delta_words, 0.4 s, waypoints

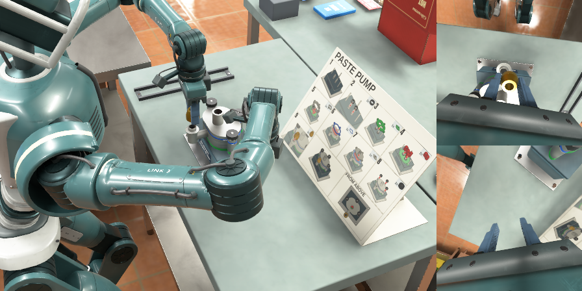R 96 902 887, 0 100 0, 37 0 93, 46. L -63 891 1092, 0 100 0, -27 0 96, 35. Base. Camera 1044, 0 68 74, 100 0 0

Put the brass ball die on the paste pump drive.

R right 0 L left 3 down 5 near 16 cw 3 close 35 B500500500
